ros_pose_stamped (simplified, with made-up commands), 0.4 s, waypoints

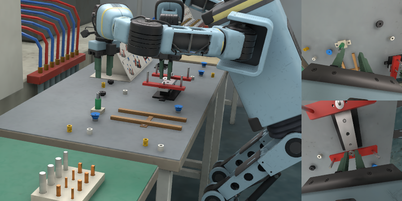R 353 36 93, -1 0 -100, -100 0 1, 19. L 532 243 132, 0 0 -100, -44 -90 0, 42. Base. Camera -25 1723 581, 23 -92 -32, -96 -27 6
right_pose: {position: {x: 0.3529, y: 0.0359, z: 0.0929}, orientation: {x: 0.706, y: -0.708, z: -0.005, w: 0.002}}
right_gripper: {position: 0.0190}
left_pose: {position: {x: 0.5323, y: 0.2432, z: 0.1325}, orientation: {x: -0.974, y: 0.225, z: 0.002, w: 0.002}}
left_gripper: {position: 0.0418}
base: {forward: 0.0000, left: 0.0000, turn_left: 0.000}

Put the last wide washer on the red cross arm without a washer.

right_pose: {position: {x: 0.3523, y: 0.0371, z: 0.0929}, orientation: {x: 0.706, y: -0.708, z: -0.008, w: -0.002}}
right_gripper: {position: 0.0129}
left_pose: {position: {x: 0.5424, y: 0.2397, z: 0.1335}, orientation: {x: -0.974, y: 0.225, z: -0.002, w: 0.003}}
base: {forward: 0.0000, left: -0.0001, turn_left: 0.000}
